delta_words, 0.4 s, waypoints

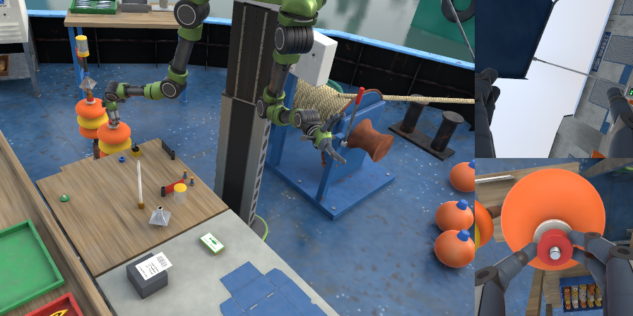R -553 1306 1857, 1 100 -1, 61 -2 -79, 33, tips 0 -26 145, 12 24 146, -12 25 146. L 410 747 1069, 25 -59 -77, 18 81 -56, 126, tips 0 75 145, 12 -74 147, -12 -74 147. Base. Camera 2178, 6 63 78, 100 -10 0

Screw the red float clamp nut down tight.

R left 1 up 1 away 2 tipaway 1 cw 61 close 15t500514495i500487496m500488496 L right 0 tipaway 0 B500500500
